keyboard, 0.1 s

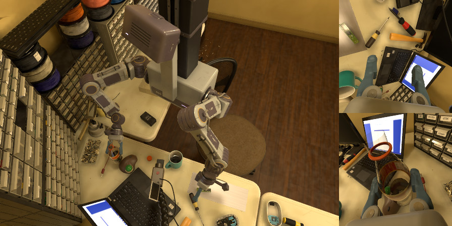R -323 1114 456, -9 38 -92, -100 0 9, 58. L 112 1051 230, -27 87 -42, -55 -50 -68, 72. Base. Camera 1282, -2 85 53, 100 2 0

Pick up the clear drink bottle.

R> x6
